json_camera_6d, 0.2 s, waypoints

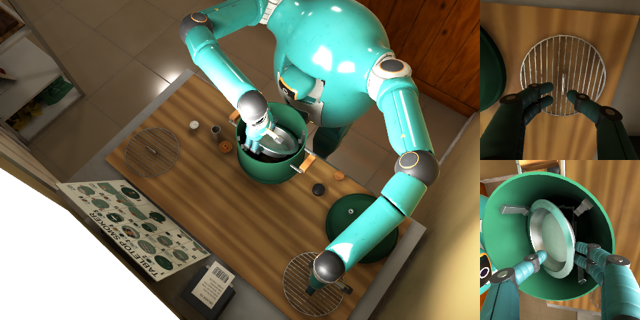R 72 -64 1122, 18 28 94, -62 77 -11, 42, tips 0 -29 146, 12 29 147, -12 29 147. L 227 347 1094, 6 42 91, -62 72 -29, 20, tips 0 19 146, 12 -18 147, -12 -18 147. Base. Camera 2087, -6 -42 -90
{"right": {"position": [0.072, -0.064, 1.122], "rotation": [0.761, 0.567, -0.314, -0.623, 0.773, -0.114], "gripper": 0.042, "thumb": [0.000, -0.029, 0.146], "index": [0.012, 0.029, 0.147], "middle": [-0.012, 0.029, 0.147]}, "left": {"position": [0.227, 0.347, 1.094], "rotation": [0.778, 0.547, -0.309, -0.625, 0.724, -0.292], "gripper": 0.020, "thumb": [0.000, 0.019, 0.146], "index": [0.012, -0.018, 0.147], "middle": [-0.012, -0.018, 0.147]}, "base": [0.000, 0.000, 0.000]}

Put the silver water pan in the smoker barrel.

{"right": {"position": [0.075, -0.072, 1.117], "rotation": [0.761, 0.564, -0.320, -0.581, 0.812, 0.048], "gripper": 0.064, "thumb": [0.000, -0.043, 0.145], "index": [0.012, 0.045, 0.146], "middle": [-0.012, 0.043, 0.146]}, "left": {"position": [0.227, 0.347, 1.094], "rotation": [0.774, 0.552, -0.310, -0.630, 0.721, -0.289], "gripper": 0.020, "thumb": [0.000, 0.019, 0.146], "index": [0.012, -0.017, 0.146], "middle": [-0.012, -0.017, 0.147]}, "base": [-0.001, 0.000, 0.000]}
